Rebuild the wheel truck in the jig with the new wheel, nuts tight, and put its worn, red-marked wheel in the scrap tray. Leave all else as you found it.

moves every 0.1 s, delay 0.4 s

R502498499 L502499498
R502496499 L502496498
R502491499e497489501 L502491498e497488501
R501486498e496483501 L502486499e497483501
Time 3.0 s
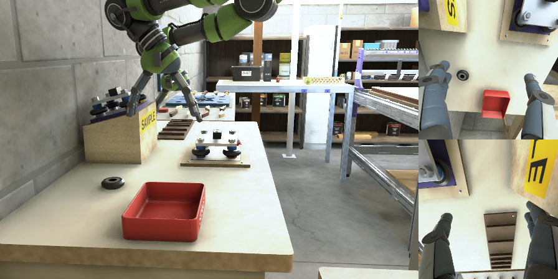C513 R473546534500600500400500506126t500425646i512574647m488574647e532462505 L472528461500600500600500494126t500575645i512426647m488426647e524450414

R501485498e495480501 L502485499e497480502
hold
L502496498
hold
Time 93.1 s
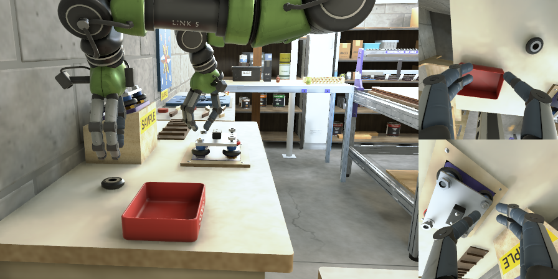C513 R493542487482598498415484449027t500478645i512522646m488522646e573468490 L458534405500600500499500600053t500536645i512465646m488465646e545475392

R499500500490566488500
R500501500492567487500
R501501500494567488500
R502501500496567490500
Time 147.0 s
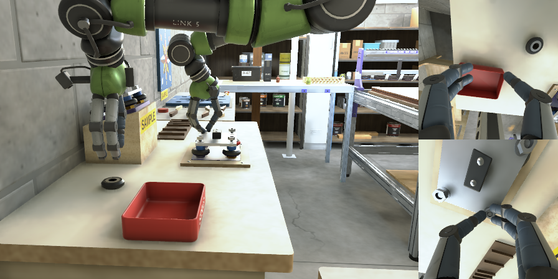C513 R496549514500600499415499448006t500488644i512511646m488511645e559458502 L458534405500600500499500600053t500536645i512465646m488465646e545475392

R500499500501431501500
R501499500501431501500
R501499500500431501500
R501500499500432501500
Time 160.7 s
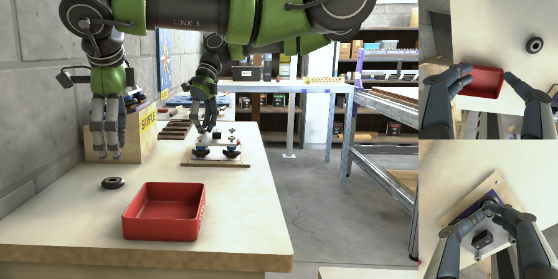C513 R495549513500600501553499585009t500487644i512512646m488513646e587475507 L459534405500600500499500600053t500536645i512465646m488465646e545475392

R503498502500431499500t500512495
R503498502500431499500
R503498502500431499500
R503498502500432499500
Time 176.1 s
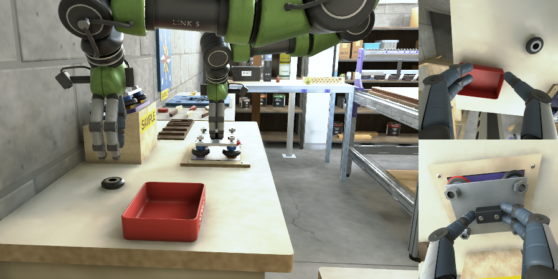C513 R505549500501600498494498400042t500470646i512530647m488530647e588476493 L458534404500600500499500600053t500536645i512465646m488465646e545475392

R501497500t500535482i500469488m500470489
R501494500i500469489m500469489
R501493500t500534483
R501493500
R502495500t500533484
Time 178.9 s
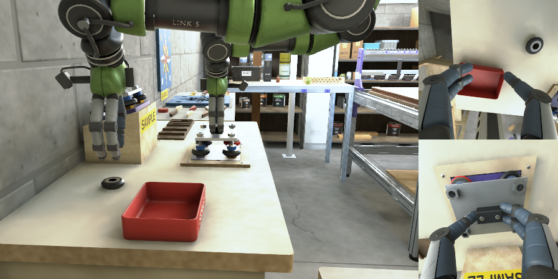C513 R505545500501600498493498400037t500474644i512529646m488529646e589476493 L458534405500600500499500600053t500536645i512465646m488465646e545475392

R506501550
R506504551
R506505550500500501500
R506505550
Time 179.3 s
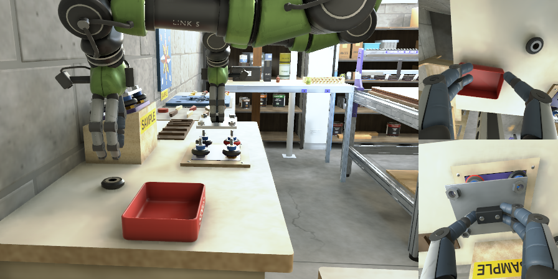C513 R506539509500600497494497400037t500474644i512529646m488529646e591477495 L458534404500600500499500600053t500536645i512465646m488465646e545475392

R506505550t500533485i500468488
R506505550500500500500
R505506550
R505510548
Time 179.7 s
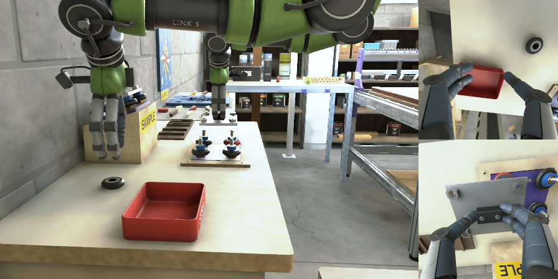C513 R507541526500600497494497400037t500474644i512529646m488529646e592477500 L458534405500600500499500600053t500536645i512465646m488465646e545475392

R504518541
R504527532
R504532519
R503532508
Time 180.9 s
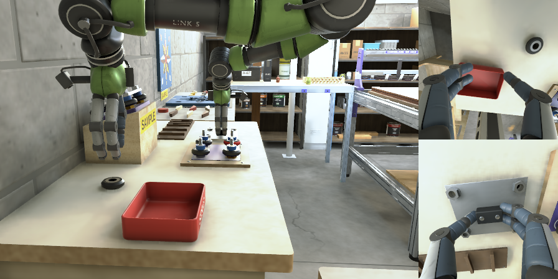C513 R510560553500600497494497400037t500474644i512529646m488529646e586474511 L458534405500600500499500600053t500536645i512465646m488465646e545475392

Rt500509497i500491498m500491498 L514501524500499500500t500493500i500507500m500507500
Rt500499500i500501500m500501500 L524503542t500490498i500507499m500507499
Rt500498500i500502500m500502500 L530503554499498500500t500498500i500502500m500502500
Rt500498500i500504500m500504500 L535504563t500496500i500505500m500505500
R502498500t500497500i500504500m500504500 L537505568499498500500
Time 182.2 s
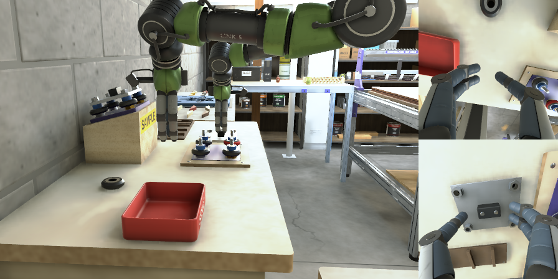C513 R510555553501600496490496401083t500449645i512548647m488549647e587474510 L480537445501600498495502600023t500519643i512479645m488479645e563481401

R516482499479553506500t500498500 L539504569501498501500
R518483499477552510500 L539504568501498500500
R518484498475550515500 L538505567501498500500
R518485497475548518500 L536504565500498500500
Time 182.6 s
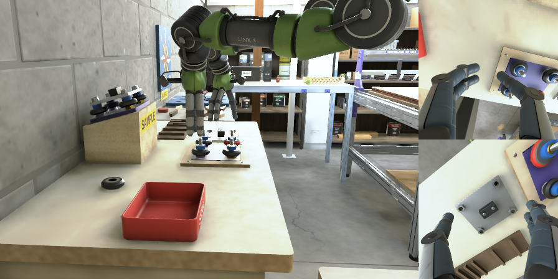C513 R513547552502598482440487421126t500427646i512574647m488573647e579470516 L492540469501600497493503600031t500525645i512476646m488476646e566481406

R518486497474548518500 L532505557500498500500
R517485496472547516500 L527504548
R516485495472547514500 L520506534
R515485494473547513500 L513507522
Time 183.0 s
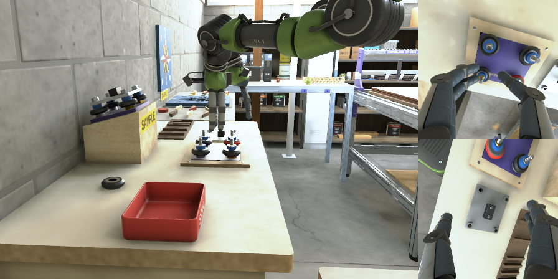C513 R518541552475590464410465475126t500425646i512575647m488574647e588473521 L505541492500600497491503600032t500526646i512476646m488476646e566479413

R515486493477547512500 L507506511
R514486493481547511500 L503503504
R513486493485544508500
R511487493488540505500 L500500498500499500500
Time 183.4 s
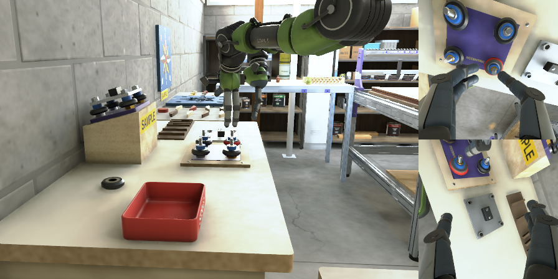C513 R522536551438570464422450538126t500425646i512575647m488574647e604479517 L515543510500600496489504599033t500526646i512476647m488476647e564477423

R508491495493527502500
R504495497496514501500
hold
hold
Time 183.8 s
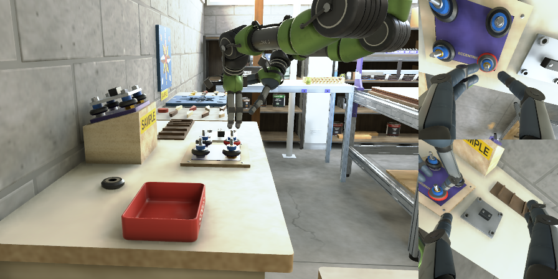C513 R526531550417555490462457582126t500425646i512575647m488574647e620483503 L517545514501600496489504599033t500526646i512476647m488476647e564476425

hold
hold
hold
hold
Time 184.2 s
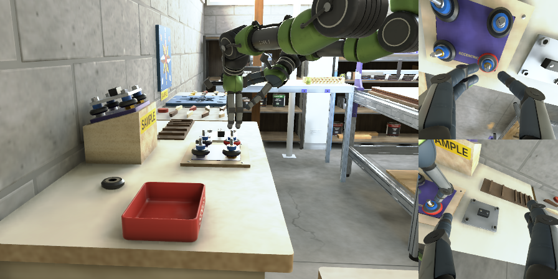C513 R528529549416553507484463591126t500425646i512575647m488574647e626483495 L516545513501600496488504599033t500526646i512476647m488476647e564476426

hold
R500499498 L500499498
R499499498
L500499498
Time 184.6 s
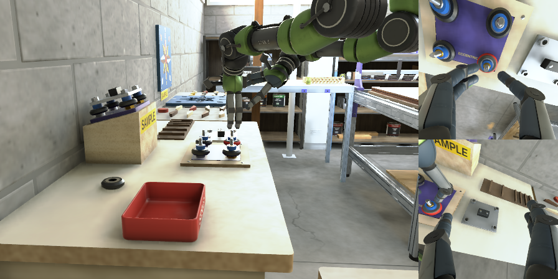C513 R528529550416553506484463591126t500425646i512575647m488574647e626483495 L516545513501600496488504599033t500526646i512476647m488476647e564476426

hold
hold
L501510497
L501520497
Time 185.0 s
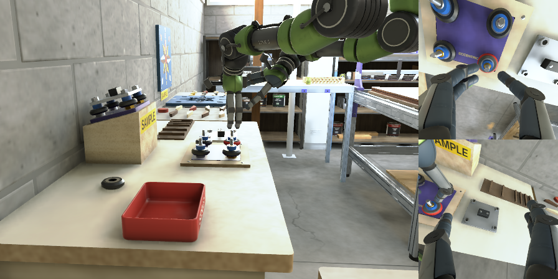C513 R528529549416553506484463591126t500425646i512575647m488574647e626483495 L516545513501600496488504599033t500526646i512476647m488476647e564476425

L501527497
L500524498
L500516499
hold
hold
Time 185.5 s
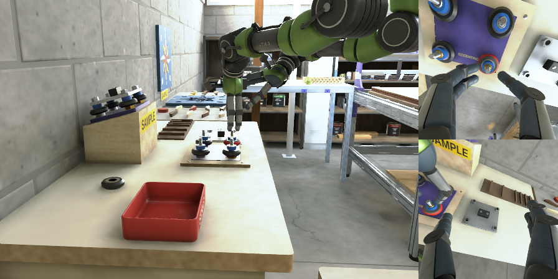C513 R528529549416553506484463591126t500425646i512575647m488574647e626483495 L516548513501600496488504599033t500526646i512476647m488476647e564476426

hold
Lt500495500i500504500m500504500
Lt500488500i500512500m500512500
Lt500488500
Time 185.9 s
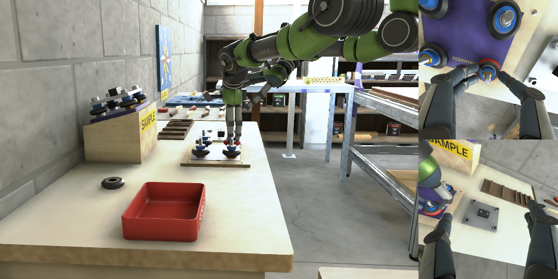C513 R528529549416553506484463591126t500425646i512575647m488574647e626483495 L516554513501600496488504599033t500526646i512476647m488476647e563475427

Lt500497498i500502499m500503499
Lt500497497i500501498m500503497
hold
Lt500492499i500507499m500506499
Lt500492499i500507499m500507499
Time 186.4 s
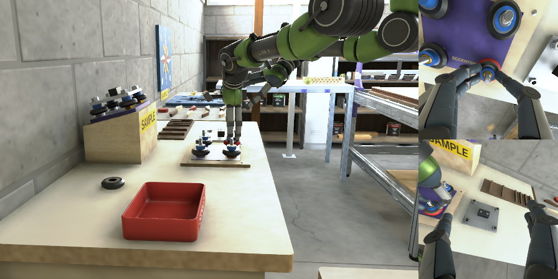C513 R528529549416553506484463591126t500425646i512575647m488574647e626483495 L516554513501600496488504599021t500519646i512482647m488480648e563475427

R501499498 Lt500491498i500508498m500508499
Lt500491497
L501500498t500490497i500508498m500508498
Lt500489496i500508497
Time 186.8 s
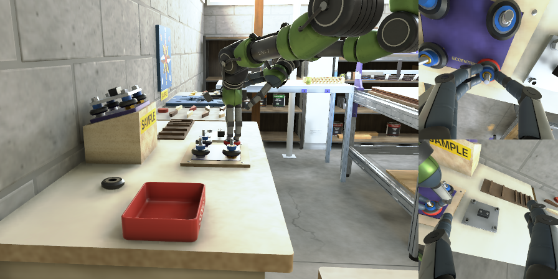C513 R528529549416553506484463591126t500425646i512575647m488574647e626483495 L516555513501600496488504599018t500518644i512482646m488482646e563475427

L501499498t500488495i500509497m500509497
L501492498
L500483498t500486495i500510497m500510497
L496474499
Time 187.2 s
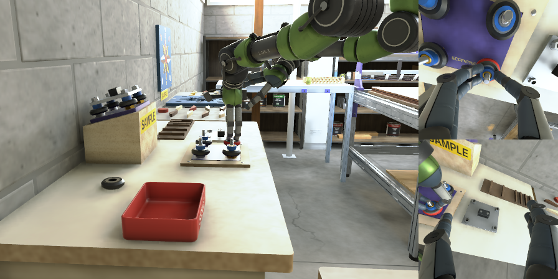C513 R528529549416553506484463591126t500425646i512575647m488574647e626483495 L516554513501600496488504599017t500518645i512484646m488483646e563475427

L490470500t500486495i500512496m500512496
L478476501
L468486502t500485494i500513495m500514495
L460494502
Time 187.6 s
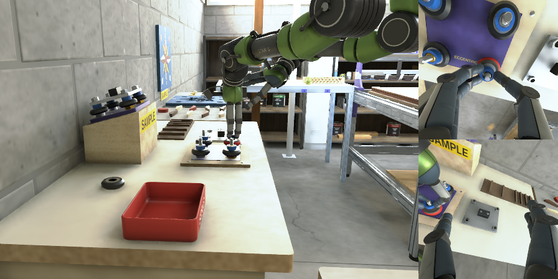C513 R528529549416553506484463591126t500425646i512575647m488574647e626483495 L516551512501600496488504599016t500517645i512484646m488483647e563475426

L459499502
L463506501
L471514500
L483519499
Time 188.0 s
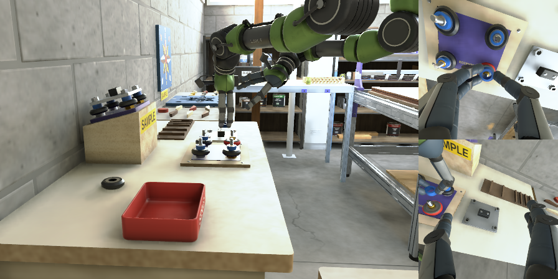C513 R528529549416553506484463591126t500425646i512575647m488574647e626483495 L509544513501600496488504599015t500516645i512484646m488483647e561474427

L493520499
L499514499
hold
hold
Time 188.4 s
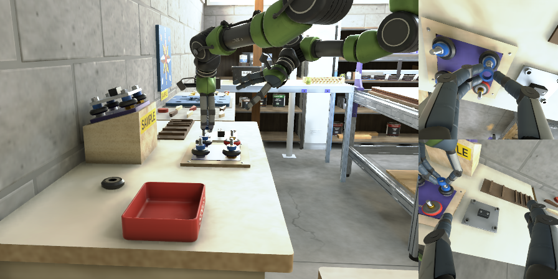C513 R528529549416553506484463591126t500425646i512575647m488574647e626483495 L496547514501600496488504599015t500516645i512484646m488483647e552469433

hold
Lt500489496i500510496m500510496
Lt500496499i500503499m500504499
Lt500501500i500499500m500499500
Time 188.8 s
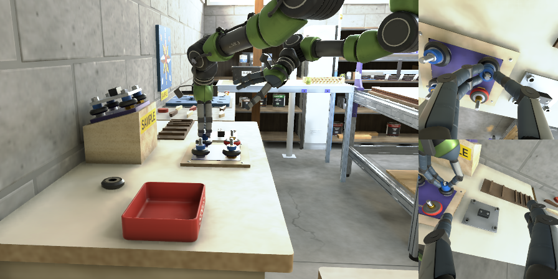C513 R528529549416553506484463591126t500425646i512575647m488574647e626483495 L495552514501600496488504599015t500516645i512484646m488483647e549466436

L501498499t500502500i500498500m500498500
L501492499t500503500i500497500m500497500
L502484498t500504500i500496500m500496500
L510480498t500512500i500488500m500488500
L519481497t500519500i500481500m500482500
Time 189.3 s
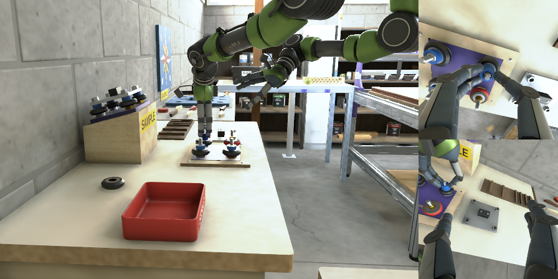C513 R528529549416553506484463591126t500425646i512575647m488574647e626483495 L495552514501600496488504599017t500518645i512483646m488482647e549467436

L530487497501501500500t500516500i500484500
L535493496
L539498496
L538501496
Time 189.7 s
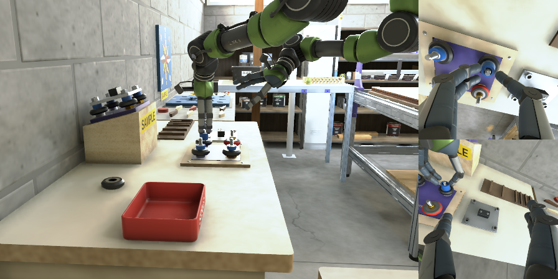C513 R528529549416553506484463591126t500425646i512575647m488574647e626483495 L496548514501600496488504599028t500523645i512478647m488477647e551468434

L532508497
L525516498
L515526498
L507530498
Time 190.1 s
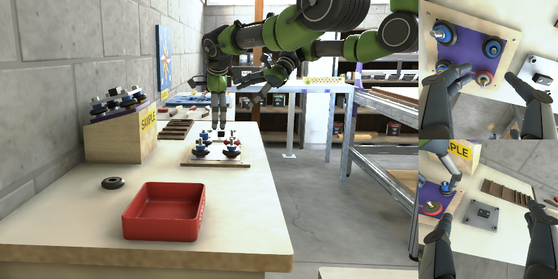C513 R528529549416553506484463591126t500425646i512575647m488574647e626483495 L507545513500600497489503599058t500538645i512463647m488463647e559473428

L502529499
L500523499
L501514499
hold
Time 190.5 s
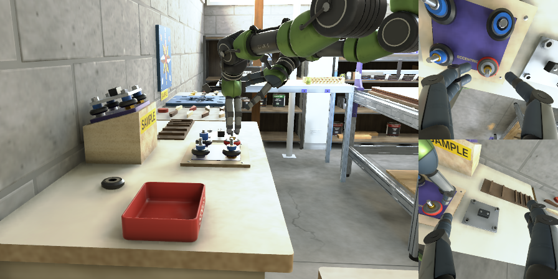C513 R528529549416553506484463591126t500425646i512575647m488574647e626483495 L516550513500600497489503599059t500539645i512462647m488462647e563476426

hold
hold
Lt500496500i500504500m500504500
L500499499501499500500t500495500i500505500m500505500
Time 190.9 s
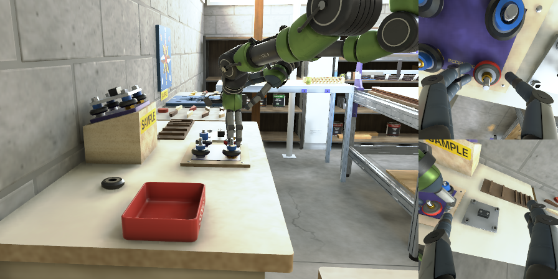C513 R528529549416553506484463591126t500425646i512575647m488574647e626483495 L516558513501600497489503599059t500539645i512462647m488462647e562475428

Lt500495500i500505500m500505500
Lt500495500i500505500m500505500
Lt500495500i500505500m500505500
Lt500495500i500505500m500506500
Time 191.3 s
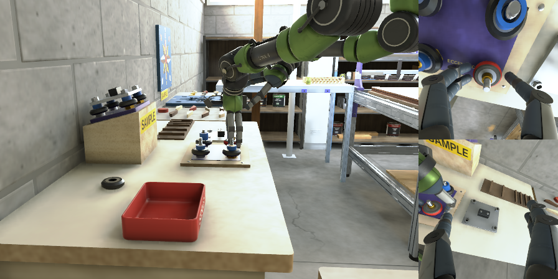C513 R528529549416553506484463591126t500425646i512575647m488574647e626483495 L516559513500600497489503599056t500537645i512464647m488464647e562475428

Lt500495500i500505500m500506500
Lt500499500i500501500m500501500
Lt500490497i500507498m500508498
Lt500479493i500515496m500516495
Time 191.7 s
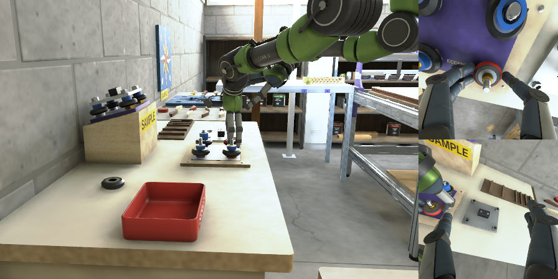C513 R528529549416553506484463591126t500425646i512575647m488574647e626483495 L516559513501600498488502599045t500531646i512469647m488469647e562475427

Lt500472489i500521493m500522493
Lt500474490m500522493
L501498499i500522494m500523493
L501496498
L501492498
R500499497 L500489498
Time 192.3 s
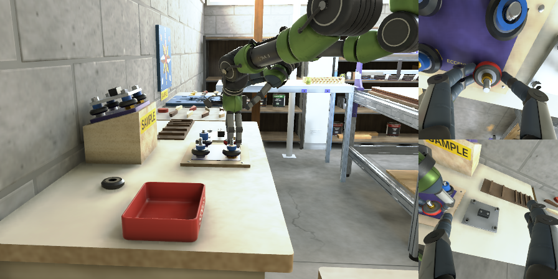C513 R528529549416553506484463591126t500425646i512575647m488574647e626483495 L516559513501600498488502599040t500528644i512471646m488471647e562475427

R498500488 L500486499
R496500477 L501484498
R493501465 L501482499
R490501458 L501482499
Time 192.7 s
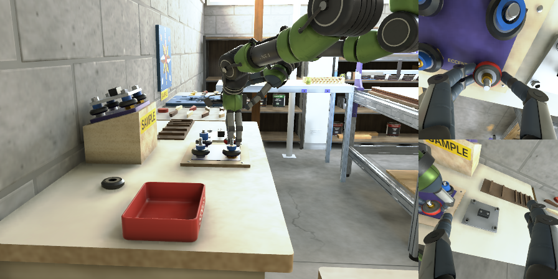C513 R528529549416553506484463591126t500425646i512575647m488574647e626483495 L516558513501600498488502599040t500528644i512472646m488471647e563475427

R486502458 L500485499
R483504464 L500489499
R481504475 L500493499
R482505485500500500500
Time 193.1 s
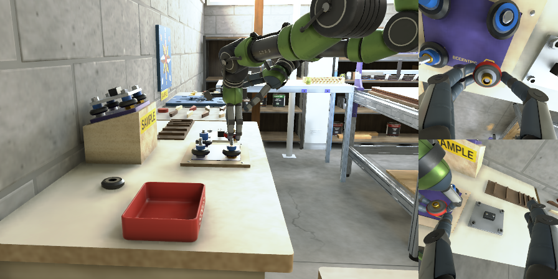C513 R526529542416553507484463591126t500425646i512575647m488574647e628483492 L516553513501600498488502599040t500528644i512472647m488471647e563476426

R488503493
hold
hold
hold
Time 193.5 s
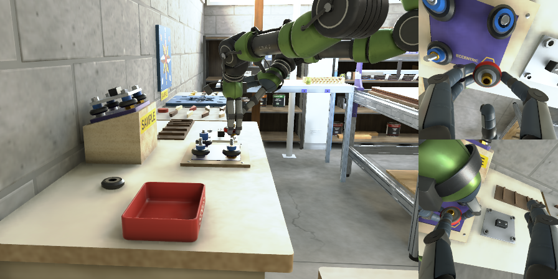C513 R520531531416553507484463591126t500425646i512575647m488574647e632482491 L516549513501600498488502599040t500528644i512471647m488471647e564476425

hold
hold
R500499499
hold
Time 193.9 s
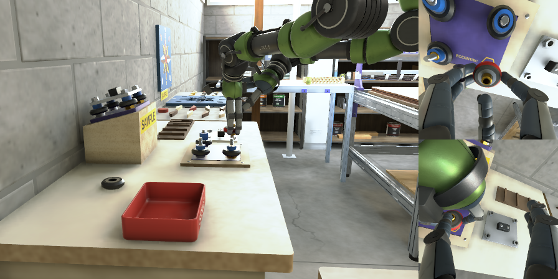C513 R518532530416553507484463591126t500425646i512575647m488574647e631483492 L516549513501600498488502599040t500528644i512471647m488471647e564476425

hold
hold
R497504499
R494508499
R492511499
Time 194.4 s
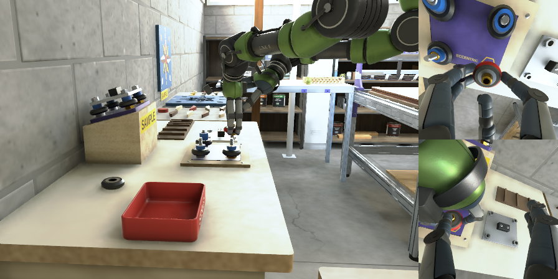C513 R518531530416553507484463591126t500425646i512575647m488574647e631483492 L516549513501600498488502599040t500528644i512471647m488471647e564476425

R494511499
R497510499
R499509499
R501508499
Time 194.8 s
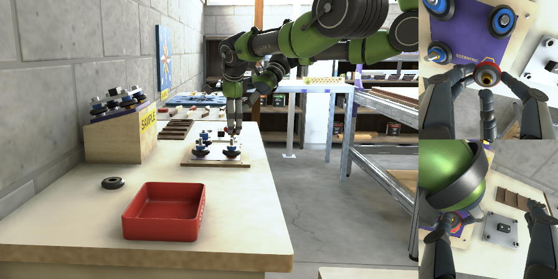C513 R516533530416553507484463591126t500425646i512575647m488574647e630483493 L516549513501600498488502599040t500528644i512471647m488471647e564476425

R501508499 L501498499
R501510499
R501511499t500500499
R501511498
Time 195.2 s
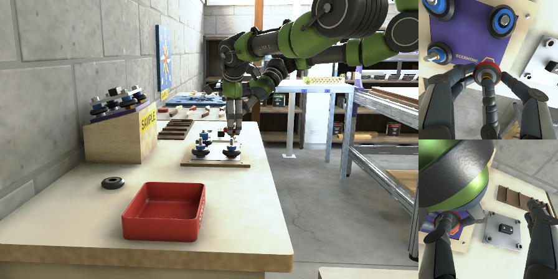C513 R515537530416553507484463591126t500425646i512575647m488574647e629483494 L516549513501600498488502599040t500528644i512471647m488471647e564476425

R501510498t500499499
R502508498
R502507499
Rt500498499
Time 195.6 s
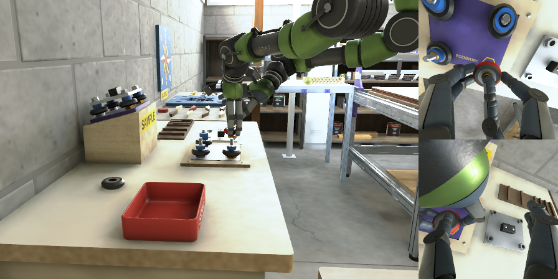C513 R515539530416553506484464592126t500426646i512575647m488574647e628483494 L516550512501600498488502599040t500528644i512471647m488471647e564476425

R501504499
hold
Rt500497500
hold
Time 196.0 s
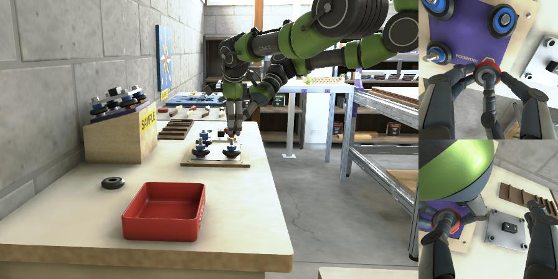C513 R515541530415553506484464592126t500426646i512575647m488574647e628483495 L516550513501600498488502599040t500528644i512471647m488471647e564476425

Rt500497499
R501499498 Lt500475492i500522493
R501490498
R508484499501501500500
R520485502498503501500t500497499
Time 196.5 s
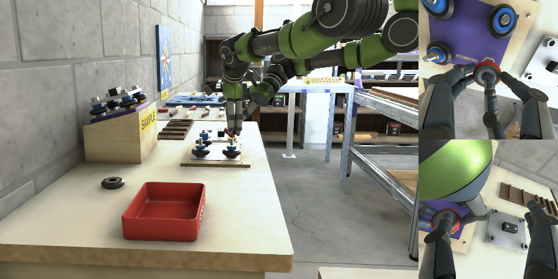C513 R515541530416553505484465592126t500426646i512575647m488574647e627483495 L516550513501600498488502599040t500528644i512471647m488471647e564476425

R532494504494505501500t500499500 L501502498
R538506505492506502500t500501501 L501508498
R533519504491506502500t500502501 L501514498
R521531502491506502500 L501516498
